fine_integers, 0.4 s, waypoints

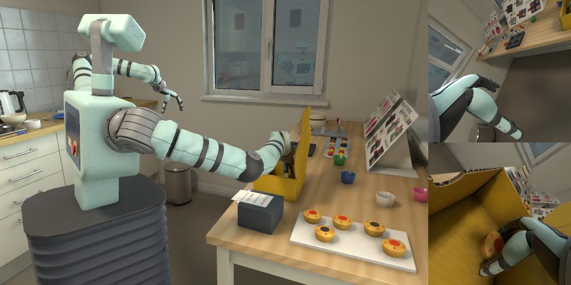R 679 -201 26, 9 -18 -98, 90 43 0, 71, tips 12 -3 105, 18 81 105, 3 81 105. L 440 350 253, 0 0 -100, -100 0 0, 81, tips 13 10 103, 18 -89 104, 3 -90 105. Base. Camera -186 -941 515, 53 79 -29, 83 -56 -2
67895,-20149,2624,15750,25088,-1599,7058,1248,-257,10469,1777,8070,10536,347,8054,10531,43952,34979,25289,22202,-22205,-9,8060,1272,1034,10331,1780,-8902,10426,345,-8952,10525,0,0,0

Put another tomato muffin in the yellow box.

67331,-20311,9961,15755,25105,-1580,7042,1256,-247,10472,1768,8043,10501,352,8075,10531,43928,34960,25312,22210,-22212,-10,8060,1272,1032,10332,1780,-8902,10426,345,-8952,10525,1,-5,0
